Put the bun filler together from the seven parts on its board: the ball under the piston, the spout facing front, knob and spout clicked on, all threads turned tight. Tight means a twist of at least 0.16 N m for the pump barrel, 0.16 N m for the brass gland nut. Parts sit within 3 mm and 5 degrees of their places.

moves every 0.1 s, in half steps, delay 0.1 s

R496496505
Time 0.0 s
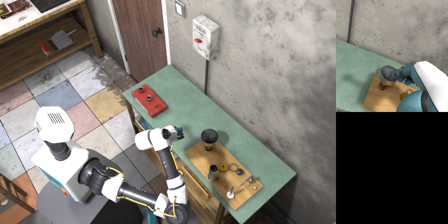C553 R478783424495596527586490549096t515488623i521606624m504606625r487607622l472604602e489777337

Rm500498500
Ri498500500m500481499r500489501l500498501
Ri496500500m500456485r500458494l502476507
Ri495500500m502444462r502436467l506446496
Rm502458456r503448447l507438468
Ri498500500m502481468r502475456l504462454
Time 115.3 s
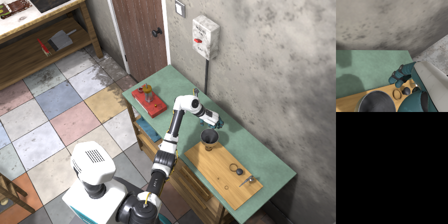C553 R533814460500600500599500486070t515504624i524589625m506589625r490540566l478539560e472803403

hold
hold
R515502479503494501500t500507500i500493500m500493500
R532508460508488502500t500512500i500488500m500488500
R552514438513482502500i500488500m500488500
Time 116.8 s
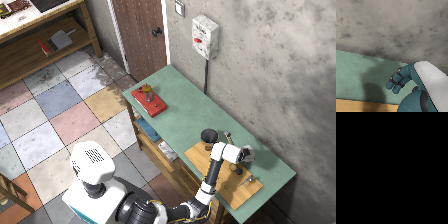C553 R571826418487596524594504533039t515520625i524574625m507574625r490540566l479539560e510827352

R570522418518474506500
R570528418518474506500
R567536425520474506500
R558552437520472506500
R549568449521472504500
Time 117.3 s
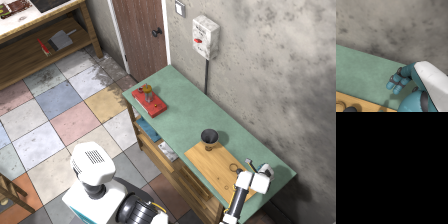C553 R589836397474590534582501558040t515519625i524575625m506574625r490540566l479539560e526807308

R531582467518476503500
R517586482515478502500
R506578494514482503500
R499560498510486501500
R496532500504492500500
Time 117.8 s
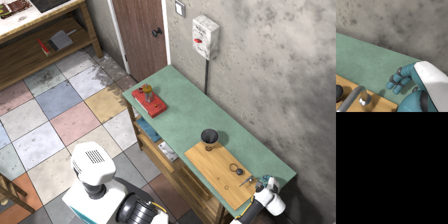C553 R594855393465585540570495571040t515519625i524575625m506574625r490540566l479539560e525810312

hold
hold
hold
hold
R486500508
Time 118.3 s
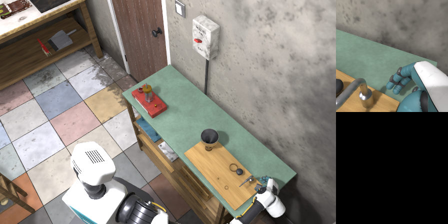C553 R593858393465584540569494573040t515519625i524575625m506574625r490540566l479539560e525812315

R474504518
R466506525
R467506527
R469506526
R473506521
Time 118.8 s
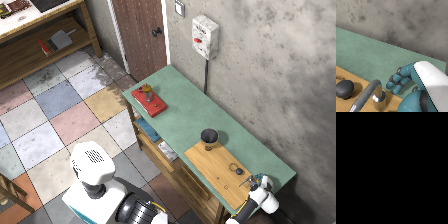C553 R588860398465585540569494572040t515519625i524575625m506574625r490540566l479539560e523815314

R482502513
hold
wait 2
Rt500506500i500495500m500496500
hold
Rt500506500i500495500m500496500
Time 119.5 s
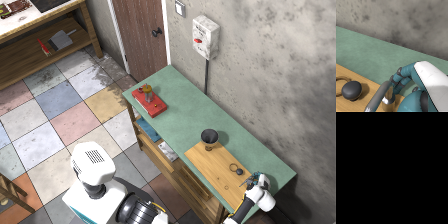C553 R585861400465584540569494572038t515520625i524574625m506573625r490540566l479539560e521817315

Rt500505500i500495500m500496500
Rt500505500i500495500m500496500
Rt500505500i500495500m500496500
Rt500505500i500495500m500496500
Rt500505500i500495500m500496500
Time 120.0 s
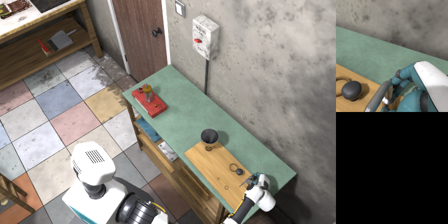C553 R585861400465584540569494572022t515529625i524565625m506566625r490540566l479539560e521817315

Rt500499500i500500499m500496501
Rt500502499i500498499m501500500
Rt501514496i499493498m500496498r500500498l500500499
Rt503525491i498487497m499491495r500500497l500500497
hold
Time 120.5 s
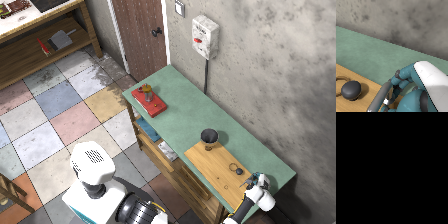C553 R585861400465585540569494572018t515530625i524564625m507564625r490540566l479539559e521817315

Rt503522492i498488496m499490496r500500497l501500497
Rr500500497l501501497
hold
Rr500500497l500500498
Rr500500497l500500498
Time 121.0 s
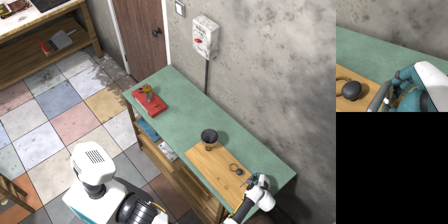C553 R585861400465584540569494572016t515532624i524563626m506563625r491540561l479540554e521817315

hold
R497492499
R496476500r499501498l500501499
R495458499
R495438499
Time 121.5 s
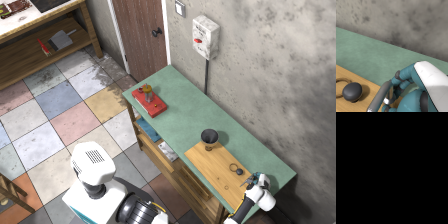C553 R585858400465585540569494572016t515532624i524563625m505563625r490540558l479540552e521816314

R495426499499500498500r500501499l500501499
R495412499
R496402500t503525491i498486496m500489496r500502499l500501499
R497396499t504527489i497485495m500488495
R497396499t504530487i497483494m500486494
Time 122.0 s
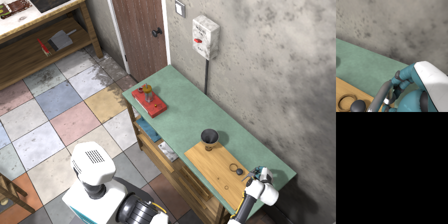C553 R584838400466585540569494572016t514532624i524563626m506563625r490542556l478542551e526807308

R497396499t505530487
R496400500
R496418500
R497442499
R497468499
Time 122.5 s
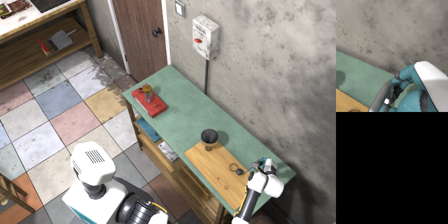C553 R584816400466585540569494572015t514533624i524563626m506563625r490543556l478542551e530796305

hold
hold
hold
B501502500
B502509500
B504520500
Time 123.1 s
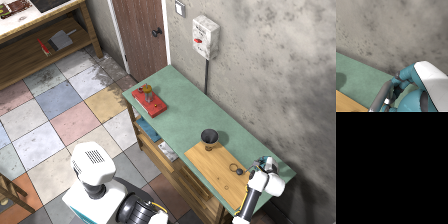C553 R584813400465585540569494572015t514533624i524563626m506563625r490543556l478542551e530794306

B507531500
R490492506 B510541500
B512550500
B514557501
B515563501
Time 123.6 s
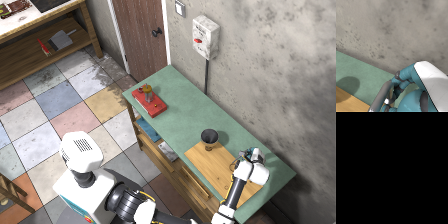C553 R569813414465585540569494573015t514533624i524563626m506563625r490543556l478542551e518795318

B516567500
B516569500
B517570500
B516569501
B515565501
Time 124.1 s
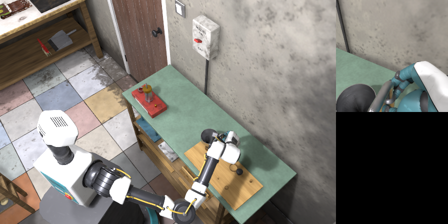C553 R543813439465585540569494573015t514533624i524563626m506563625r490543556l478542551e492795342

B514561500
B513554500
B511547500
B509538500
B506527500
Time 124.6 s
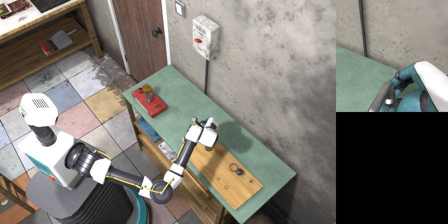C553 R522813459465585540568494573015t514533624i524563626m506563625r490543556l478542551e470795363

Rt506529488m499485493 B504516500
hold
hold
hold
hold
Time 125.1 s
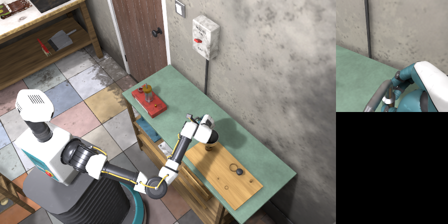C553 R518814462465585540569494573015t516532624i524563626m505563625r490543556l478542551e464795368

R490492503500500500500
hold
hold
hold
R482502513
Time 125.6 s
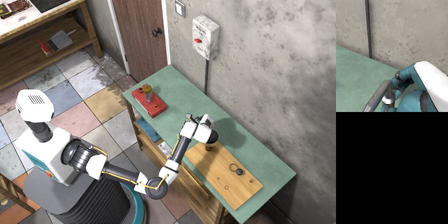C553 R518813463465585540569494573015t516532624i524563626m505563625r490543556l478542551e464795368

R464510533t503529488
R443520553498500501500
R433524566
R425526573
R425526573501500502500
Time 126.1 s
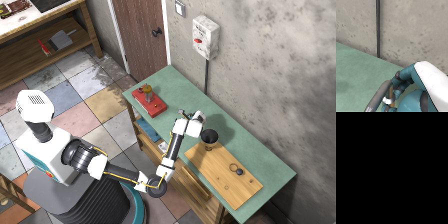C553 R507818474464585539569495573015t515532624i524563626m505563625r490543556l478542551e462804374

R422528573499500503500
R424528572
R424528572498498501500
R426526571
R424526572498500501500
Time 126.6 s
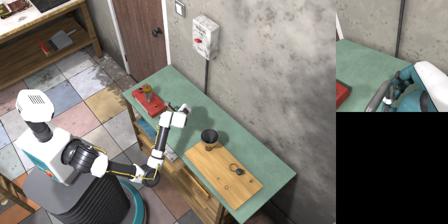C553 R488826492463584539568497573015t515532624i524563626m505563625r490543556l478542551e451824395

R426526571
R426528571499500503500
R426528571
R424528572
R424528572498500501500
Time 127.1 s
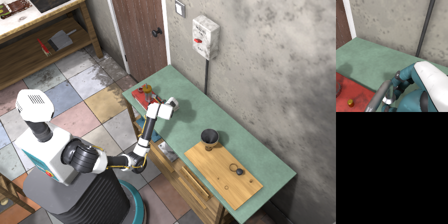C553 R470834511461584538568499573015t515532624i524563626m505563625r490543556l478542551e431835418

R426528571
R431526567
R449528547500500500500
R471528525
R488518507
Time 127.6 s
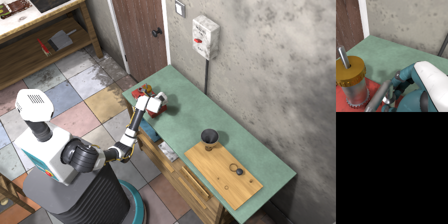C553 R454842527461584537568500573015t515532624i524563626m505563625r490543556l478542551e411836434

hold
R497498499
hold
R496496500
hold
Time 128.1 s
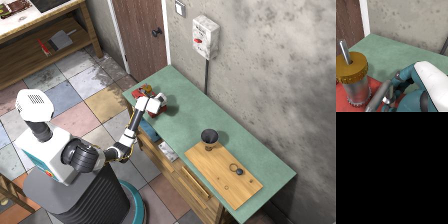C553 R454844527461584537568500573015t515532624i524563626m505563625r490543556l478542551e410837434

hold
hold
R498494501t503529488i497482493
hold
R497496499
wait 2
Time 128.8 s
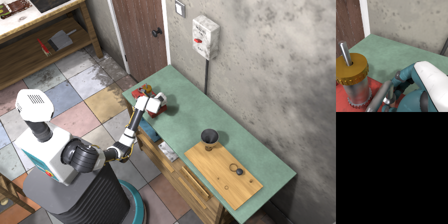C553 R454844527461584537568500573015t514532624i523563626m505563625r490543556l478542551e410836435

R496506498500496500500
R495518496501494502500
R498524497
R499522498
R497518499
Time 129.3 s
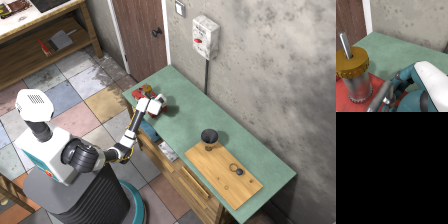C553 R453847527459584536566500575015t514532624i523563626m505563625r490543556l478542551e410837433

R497516499
R497508499
hold
hold
hold
hold
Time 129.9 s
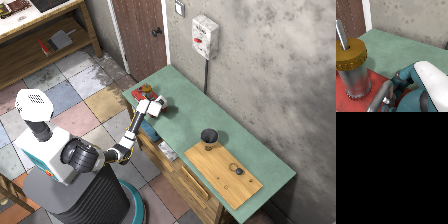C553 R454851527459584537566500575015t514532624i523563626m505563625r490543556l478542551e410838432

R497498499
hold
Rt503528489m501485492
hold
hold
R497500499502502499500
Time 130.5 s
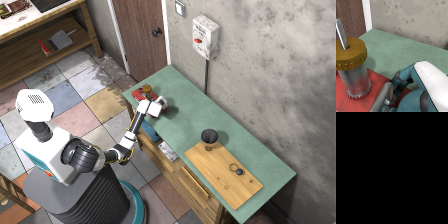C553 R454851527459584536566500575016t514532624i524562625m507563625r490543556l478542551e410838432

R496504498502504499500
R496510498500504500500t504530488i497484494m499486493
R497518499
R497524499
R496530498
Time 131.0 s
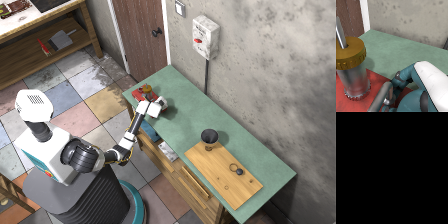C553 R454852527460583539568499573016t514532624i523562625m507563624r490543556l478542551e409839431

R495530499
R495528499t504531487i498484495m498488495
R496518500
R496506500
R496496500
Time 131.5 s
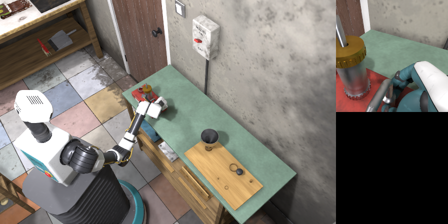C553 R454852527460583539568498573015t515533624i524563626m507563625r490543556l478542551e409839431

R496488500
R497488499
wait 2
Rt502516495i499491497m500493497
Rt500499500i500499500m500499500
R497490499t500498500i500502500m500502500
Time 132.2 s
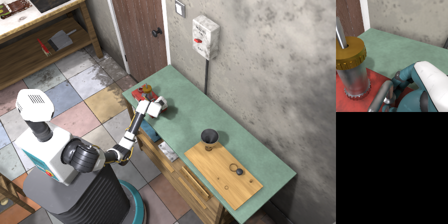C553 R454852527460584537568500573016t514533624i524563626m506564625r490543556l478542551e409839432

Rt500496500i500504500m500504500
Rt501490499i500511499m500510499r500499502l500499501
Rt501488500i499511499m500512500r500497503l501497503
Rt501491500i499507499m500506500r500498506l500499504
Rr500499504l500499503
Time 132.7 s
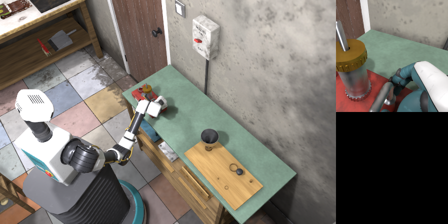C553 R453851527460583538568500573035t514523624i524573626m506573625r490541558l478540552e409839432

R497498499t501500500i500499500r500500503l500501504
Rr500500502l501499504
Rr500500502l501499504
Rr500500502
R503496493r500500502
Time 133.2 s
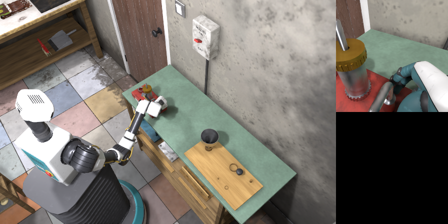C553 R454851527460583538568500573040t515519624i523574625m506575625r490540563l479539558e409839432

R514494485r500500502
R524490474
R531488467
R531490467
R529492471
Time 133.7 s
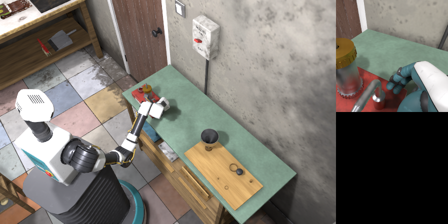C553 R458850522460583538568500573040t515519624i523574625m506575625r490540566l479539559e413839428

R518492480
hold
R499496498
hold
hold
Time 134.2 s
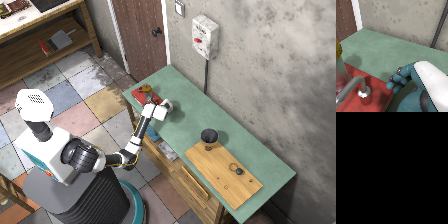C553 R463849518460583538568500573040t515519624i523574625m506575625r490540566l479539559e418839424

R517486485500508500500t500495500i500505500m500505500
R540476469502516499500
R563466450502526499500
R576460440502530499500
R581454437502532499500
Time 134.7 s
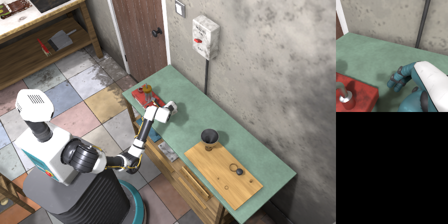C553 R472845511465583543577499564049t515515624i523579625m506579625r490540566l479539559e422839419

R581454437503532501500
R581454437503534501500
R583454436502534499500
R581456437502532499500
R581456437502532499500
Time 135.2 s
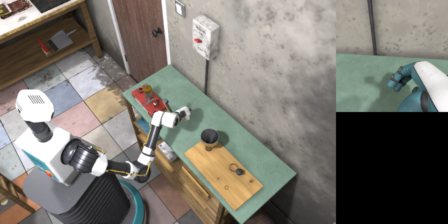C553 R494834496479582553592498539050t515515624i523579625m506580625r490540566l479539559e437835405

R582458434502534499500
R581462433502534499500
R579466429504534500500
R578472427504534500500
R577478423502534499500
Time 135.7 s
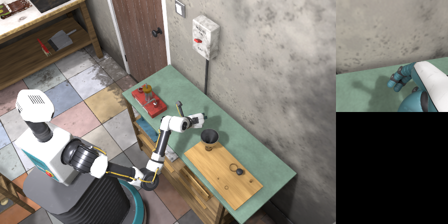C553 R516825479496581559599498511050t515515624i523579625m506580625r490540566l479539559e449826391

R578484420502534499500
R577490419502534499500
R574494418502534499500
R571494417502532499500
R570498415503532501500
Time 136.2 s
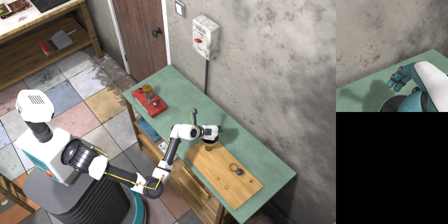C553 R537823458513580559598497481050t515515624i523579625m506580625r490540566l479539559e456815376

R569504416503534501500
R564510417502534499500
R557522417502536499500
R551532418502534499500
R540544422502534499500
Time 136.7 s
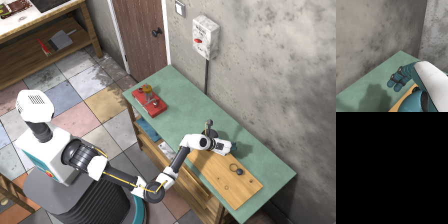C553 R554827437530578555589499454050t515515624i523579625m506580625r490540566l479539559e459807368

R532550425502532499500
R521558431502532499500
R516562434502530499500
R510568435502528499500
R509564438502528499500
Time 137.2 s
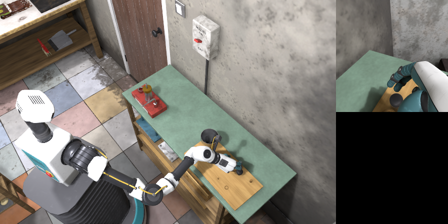C553 R562841418544577546573499432050t515515624i523579625m506580625r490540566l479539559e456810366

R507556449503524501500
R506542459502518499500
R503522477500510500500
hold
R496496500
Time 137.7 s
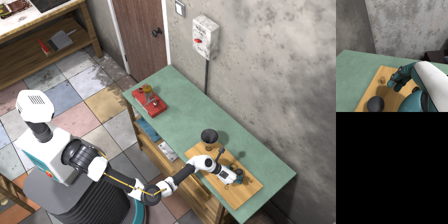C553 R564853408550577540561501421050t515515624i523579625m506580625r490540566l479539559e454815368

hold
hold
R507504508499500498500
R514512515
R517522520
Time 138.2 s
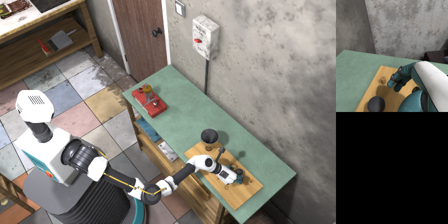C553 R565854409551577539561500421050t515515624i523579625m506580625r490540566l479539559e453816369

R516524518
R515524517
R513518513
R506508506
R498500501
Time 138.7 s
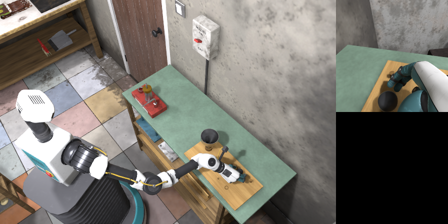C553 R570860413550577539561500421050t515515624i523579625m506580625r490540566l479539559e454820383

hold
hold
hold
R497496499t500506500i500495500m500495500
hold
Ri500495500
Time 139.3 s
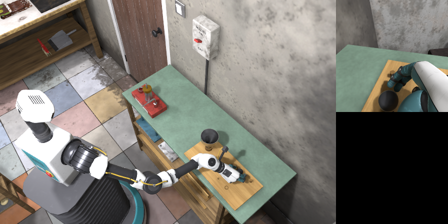C553 R570861413551577539561500421048t515515624i523578625m506579625r490540566l479539559e454820385

Rt500504500i500495500m500495500
Rt500503500i500495500
Rt500503500i500495500m500495500
Rt500503500i500495500m500495500
Rt499500500i501500500
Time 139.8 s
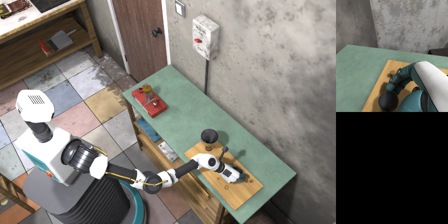C553 R570861413551577539561500421033t515522624i524570625m506571625r490540566l479539559e454820385

Ri500499500m501500500
Rt500511498i499495499m500497499r500500499l500500499
Rt502522495i498490498m500492497r500500497l500500497
Rm499491497l501500497
Rt502520494i499488497m499489496r500500497
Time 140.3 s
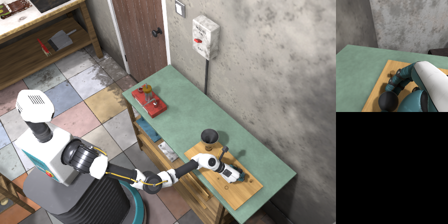C553 R570861413551577539561500421030t515524624i523569625m506569625r490540564l479539558e454820385

Rt502520494r500500497l501501497
Rt502521494m500489496
Ri498487496r500500497
Rt502522493m500489496r500501497l500500498
Rt502523493l500500498
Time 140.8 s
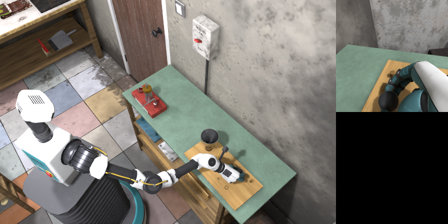C553 R570861413551577539561500421029t515524624i524568625m506568625r490540560l479540554e454820385

Rt503524493r500501498
R496482500m500488496l500501499
R497460502t503525492i499487496r499501499l500501499
R490436515500492500500t503526492r499501499
R482422539500482500500l500501499
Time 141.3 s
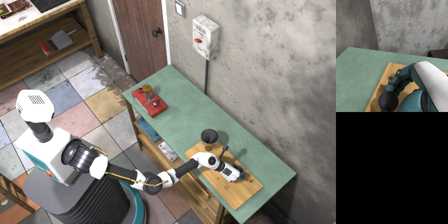C553 R570856413551577539561500421028t515524624i524567625m506568625r490541557l479541552e454819383

R475414559500472500500t503527491i498486496r500501499
R473412568500468500500t503528491m499487495
R472412570501464502500r500501499
R471416571501464502500
R467418573503464501500
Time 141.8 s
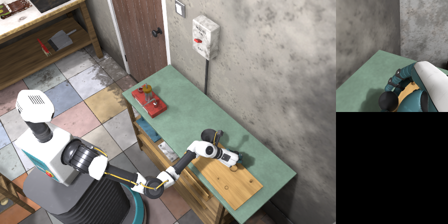C553 R564836429539577551579500439028t515524624i524567625m505568625r490542556l478542551e457814376

R459426576500464500500
R451436578500464500500
R443448583501462502500
R436462583503462501500
R430474582500464500500
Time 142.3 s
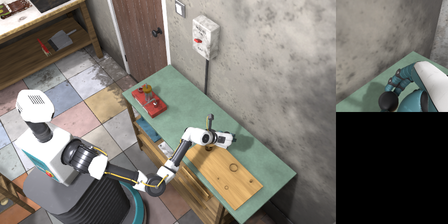C553 R552820450520577561595501467028t515524624i524567625m505568625r490543556l478542551e459810378

R426484579500466500500
R423490581501464502500
R421496583501464502500
R420496581501466502500
R422496580502466499500
